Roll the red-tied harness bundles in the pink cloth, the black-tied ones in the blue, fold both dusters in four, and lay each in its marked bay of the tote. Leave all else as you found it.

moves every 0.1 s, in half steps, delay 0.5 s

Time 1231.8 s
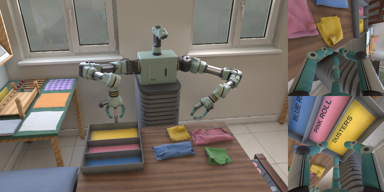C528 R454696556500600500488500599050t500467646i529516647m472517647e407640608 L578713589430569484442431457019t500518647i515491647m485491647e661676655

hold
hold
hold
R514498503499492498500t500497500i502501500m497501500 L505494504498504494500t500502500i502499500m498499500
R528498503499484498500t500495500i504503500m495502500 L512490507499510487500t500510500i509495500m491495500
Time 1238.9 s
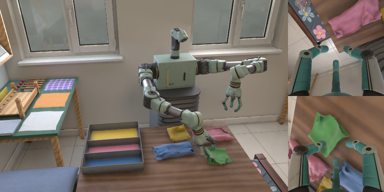C528 R583729516538592505408539489059t500462646i533519647m467519647e507668559 L632696577500600500401500484046t500531647i527485647m473484647e684643623

R515536505
R512532504
hold
R502508503
hold
hold
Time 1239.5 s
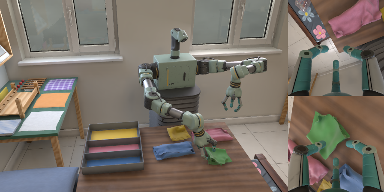C528 R585734516538592505408539489059t500462646i533519647m467519647e509671560 L632696577500600500401500484046t500531647i527485647m473484647e684643623

hold
Rt500504500i496498500m504498500
Rm505498500
Rt500504500i496497500m505497500
Rt500504500i496497500m505497500
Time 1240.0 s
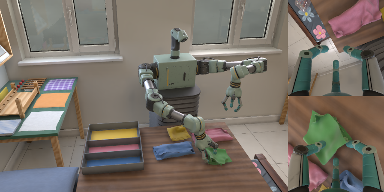C528 R586737516538592505408539489058t500463646i532519647m468518647e511673560 L632696577500600500401500484046t500531647i527485647m473484647e684643623

Rt500504500i496497500m504497500
Rt500504500i495498500m505497500
Rt500504500i495498500m505497500
Rt500504500i495498500m505497500
Rt500504500i496497500m505497500
Rt500504500i496497500m505497500
Rt500504500i496497500m505497500
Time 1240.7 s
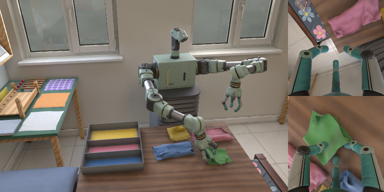C528 R586737516538592505408539489043t500470646i526515647m475514647e511673560 L632696577500600500401500484046t500531647i527485647m473484647e684643623

Rt500504500i495498500m505497500
Rt500504500i495498500m505497500
Rt500504501i495497500m505497500
Rt500504501i496497500m505497500
Rt500505500i495497500m505497500
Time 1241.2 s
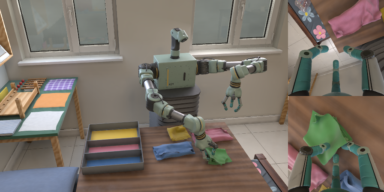C528 R586737516538592505408539489029t500476646i520511647m482510647e511673560 L632696577500600500401500484046t500531647i527485647m473484647e684643623

Rt500506500i495497500m505497500
Rt500506500i495497500m505497500
Rt500506500i495497500m506497500
Rt500506499i495497499m506497499
Rt500507499i494497499m506496499
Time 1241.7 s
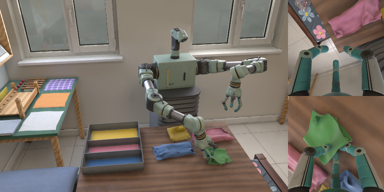C528 R586737516538592505408539489016t500481647i514508647m488507647e511673560 L632696577500600500401500484046t500531647i527485647m473484647e684643623

Rt500506499i494496499m506496499
Rt500503498i494496499
Rt500502498i494495499
Rt500509496i492494495m510493494
Rt500520491i481488486m521487484
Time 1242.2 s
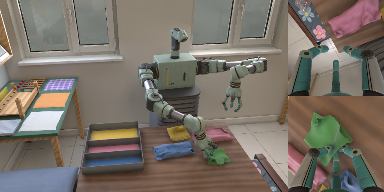C528 R586737516538592505408539489004t500487648i508505647m494504648e511673560 L632696577500600500401500484046t500531647i527485647m473484647e684643623

Rt500528484i471483475m531482473
Rt500530482i469481471m533480469
Ri469481471
Rt500529482
hold
hold
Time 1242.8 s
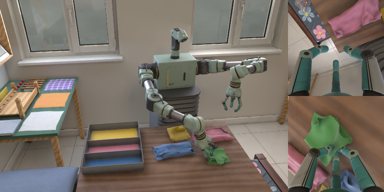C528 R586737516538592505408539489000t500488648i506504648m496503649e511673560 L632696577500600500401500484046t500531647i527485647m473484647e684643623

R499492503
R501484502
R504472502
R505464504
R508456505
R508454505
R508454505
R508454505
R508454505
R508456505
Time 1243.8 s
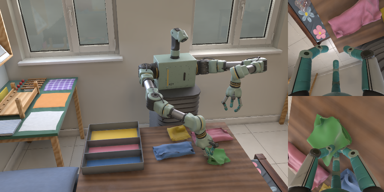C528 R587733516538592504408539489000t500488648i506504648m496503649e511670560 L632696576500600500401500484046t500531647i527485647m473484647e684643623

R507460503
R504468502
R502480503
hold
hold
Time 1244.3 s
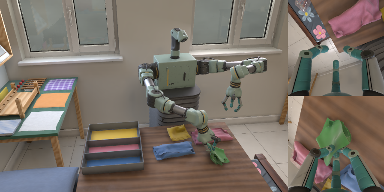C528 R589724517538592504408539489000t500488648i506504648m496503649e513665560 L632696577500600500401500484046t500531647i527485647m473484647e684643623

R498496504
hold
hold
R502490503
R507482503
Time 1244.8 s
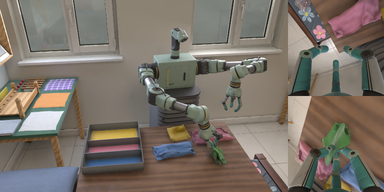C528 R590721517538592505408539489000t500488648i506504648m496503649e513663560 L632696577500600500401500484046t500531647i527485647m473484647e684643623

R513468506
R516458506
R516448506
R513444506
R509440506
R504440509
R498436511
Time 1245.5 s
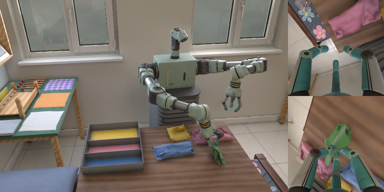C528 R593717517538592505408539489000t500488648i506504648m496503649e515661560 L632696577500600500401500484046t500531647i527485647m473484647e684643623

R493436514
R486432519
R484434522
R482440524502500499500
R484452520
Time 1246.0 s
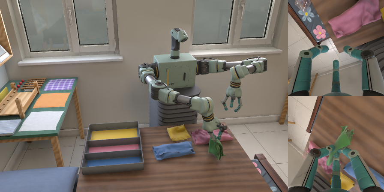C528 R594706518538592504408539489000t500488648i506504648m496503649e517654561 L632696577500600500401500484046t500531647i527485647m473484647e684643623

R488468515
hold
hold
hold
R497496502
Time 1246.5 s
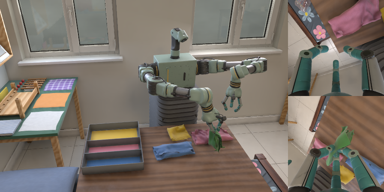C528 R592695521539592505409539489000t500488648i506504648m496503649e513647561 L632696577500600500401500484046t500531647i527485647m473484647e684643623

hold
hold
hold
R497496502
hold
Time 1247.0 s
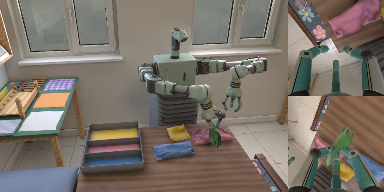C528 R592693522539592505409539489000t500488648i506504648m496503649e512646561 L632696576500600500401500484046t500531647i527485647m473484647e684643623

hold
hold
R497498502
hold
hold
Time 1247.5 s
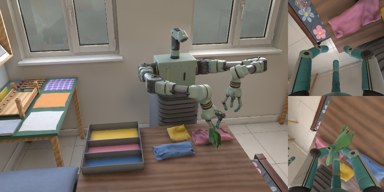C528 R591693522539592505409539489000t500488648i506504648m496503649e512646561 L632696577500600500401500484046t500531647i527485647m473484647e684643623

hold
R484496508
R468494516499500498500
R445492526
R426490533500500496500
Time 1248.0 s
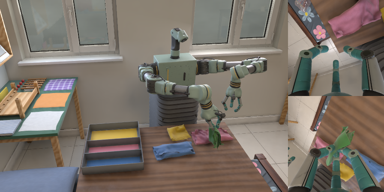C528 R591693522539592505409539489000t500488648i506504648m496503649e512646561 L632696577500600500401500484046t500531647i527485647m473484647e684643623

R415490538502502496500
R409492539502502496500
R408494542502502496500
R408494542502502496500
R408492542502502496500
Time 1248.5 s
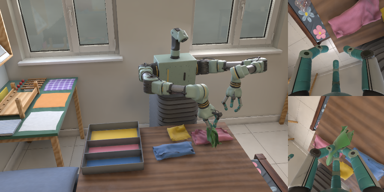C528 R584692525540592504409540489000t500488648i506504648m496503649e503645560 L632696577500600500401500484046t500531647i527485647m473484647e684643623

R407492540502500496500
R407494540502500496500
R407494540502500496500
R407496540502502496500
R407496540502502496500
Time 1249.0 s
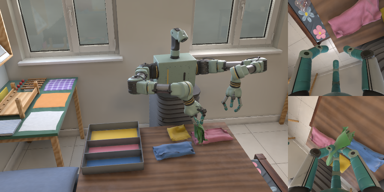C528 R568692532542591505410542490000t500488648i506504648m496503649e481646562 L632696577500600500401500484046t500531647i527485647m473484647e684643624

R407496540502502496500
R408496542502500496500
R408498542502500496500
R408498542502500496500
R410498541501502494500
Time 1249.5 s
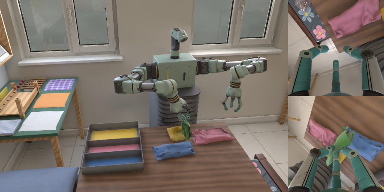C528 R550691539545589505411545492000t500488648i506504648m496503649e462648568 L632696577500600500401500484046t500531647i527485647m473484647e684643624

R410498541
R410498541501500494500
R410500541
R410500541502500496500
R410502541502500496500
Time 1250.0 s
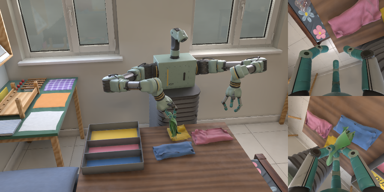C528 R533691547547588506412548493000t500488648i506504648m496503649e444651578 L632696576500600500401500484046t500531647i527485647m473484647e684643623

R410502541
R410502541500500496500
R410502541500500496500
R410504541
R410504541502498496500
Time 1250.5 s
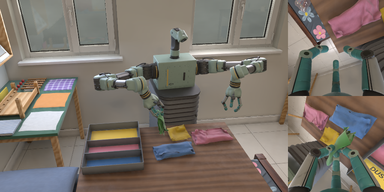C528 R515691554550586506414550494000t500488648i506504648m496503649e430654591 L632696576500600500401500484046t500531647i527485647m473484647e684643623

R410504541502500496500
R410506541
R412506540500500496500
R412506540
R413506539500500496500
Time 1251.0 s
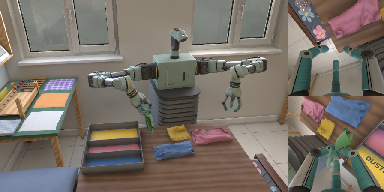C528 R496692562553585506416553493000t500488648i506504648m496503649e419657607 L632696577500600500401500484046t500531647i527485647m473484647e684643623

R426506536502500496500
R442504528
R464502518
hold
hold
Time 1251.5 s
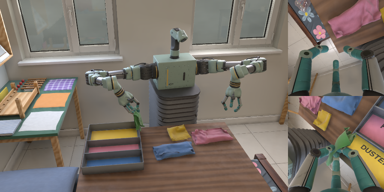C528 R479694569555583506417556494000t500488648i506504648m496503649e412660624 L632696577500600500401500484046t500531647i527485647m473484647e684643623

hold
hold
hold
hold
R504496502
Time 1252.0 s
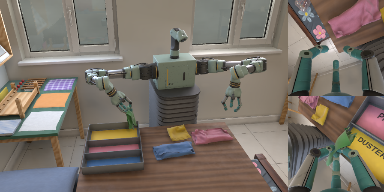C528 R472694572556582507418556494000t500488648i506504648m496503649e410661630 L632696576500600500401500484046t500531647i527485647m473484647e684643623

R506496501
hold
R504498502
hold
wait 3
R497506502500500496500
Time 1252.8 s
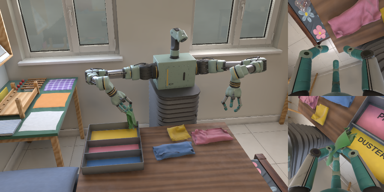C528 R473694572556583507418556494000t500488648i506504648m496503649e410661630 L632696576500600500401500484046t500531647i527485647m473484647e684643623

R491518501499500491500
R483536499501500483500
R479548497502500477500
R475556497503500475500
R475558497502500473500
R476556499503500475500
R476554499503500475500
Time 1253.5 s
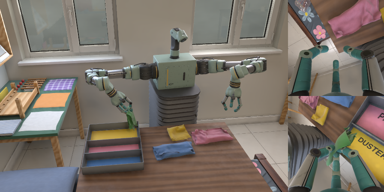C528 R472696572558581507419558494000t500488648i506504648m496503649e410661632 L632696576500600500401500484046t500531647i527485647m473484647e684643623

R477550501503500479500
R478548500503500482500
R479544501502500485500
R481542500501500487500
R484534501500500488500
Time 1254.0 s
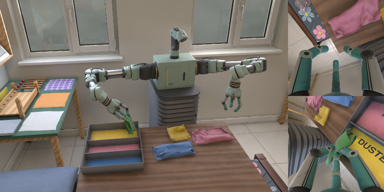C528 R468708571572569509431573495000t500488648i506504648m496503649e409662634 L632696576500600500401500484046t500531647i527485647m473484647e684643623

R488524500
R492514503500502496500
hold
R499500503
R501498502500500500500
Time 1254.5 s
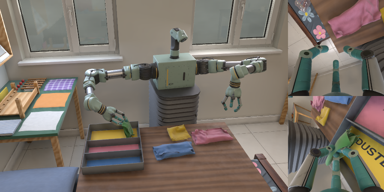C528 R464717571579560510440580496000t500488648i506504648m496503649e409663633 L632696576500600500401500484046t500531647i527485647m473484647e684643623

hold
hold
hold
R502496503
R499496503
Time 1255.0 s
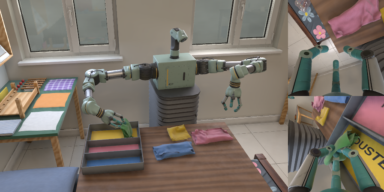C528 R462719571581558509442581497000t500488648i506504648m496503649e409664633 L632696576500600500401500484046t500531647i527485647m473484647e684643623

R492496503501500497500
R484500501
R474502500501500494500
R468506499
R466508498501500494500
R466510498500500496500
